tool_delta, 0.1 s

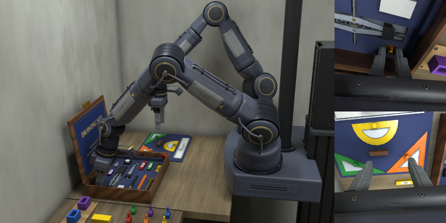R -45 573 1506, 0 100 0, -21 0 -98, 60. L -253 666 1167, -27 96 1, -6 -1 -100, 16. Base. Camera 695, -1 33 94, 100 3 0

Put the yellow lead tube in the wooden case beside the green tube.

R498501502500500502468 L499500496 B500500500
